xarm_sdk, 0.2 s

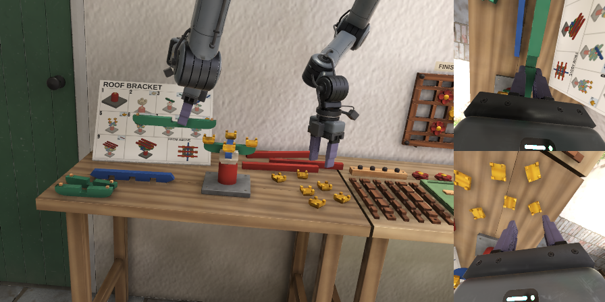R 71 -127 141, 0 0 -100, -100 0 0, 53. L 414 151 197, 15 21 -96, 83 -55 1, 19. Base. Camera -670 707 508, 79 -53 -32, -54 -84 7
right.set_servo_cartesian([71.3, -127.3, 141.4, 180.0, -0.3, -90.1])
right.set_gripper_position(475)
left.set_servo_cartesian([413.6, 150.9, 197.1, 179.6, -15.2, 56.5])
left.set_gripper_position(173)
base.move(0.0, 0.0, 0.0)

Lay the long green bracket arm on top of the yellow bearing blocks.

right.set_servo_cartesian([71.3, -127.3, 141.6, 180.1, -0.3, -90.0])
left.set_servo_cartesian([375.7, 118.6, 206.4, 180.0, -15.0, 55.9])
left.set_gripper_position(0)
base.move(0.1, 0.1, 0.0)
